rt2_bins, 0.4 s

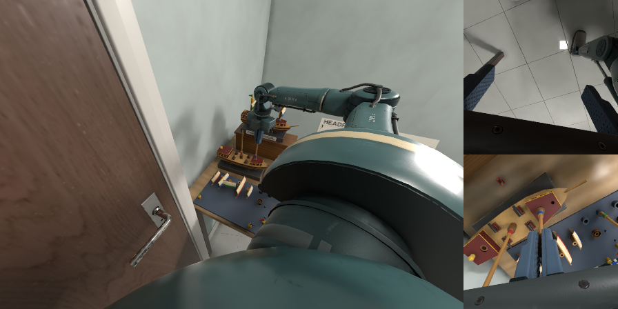R 364 -562 213, 0 1 -100, -100 6 0, 5. L 76 426 76, -1 1 -100, -1 -100 -1, 110. Base. Head -49 41. Camera 85 -63 622, 49 -57 -66, -75 -66 0

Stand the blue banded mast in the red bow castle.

0 128 128 121 128 128 99 255 128 128 128 128 128 128 0 128 128 128 128 128
